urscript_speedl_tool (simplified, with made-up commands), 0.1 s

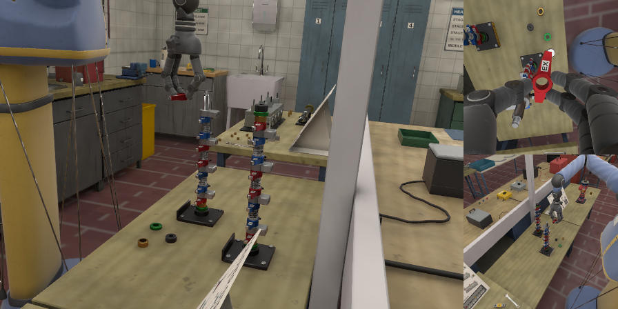R -137 172 1266, 0 100 0, -87 0 50, 21, tips 0 -23 176, 15 23 178, -15 19 177. Base. Camera 602, 2 28 96, 100 -6 0

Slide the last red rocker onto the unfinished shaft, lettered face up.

speedl(in_tool([-0.191, -0.075, -0.127, -0.02, 0.01, -0.93]), a=5)
rq_move(244)
set_thumb([0.000, 0.000, 0.000])
set_index([0.000, 0.000, 0.000])
set_middle([0.000, 0.000, 0.000])
set_base([0.000, 0.000, 0.00])
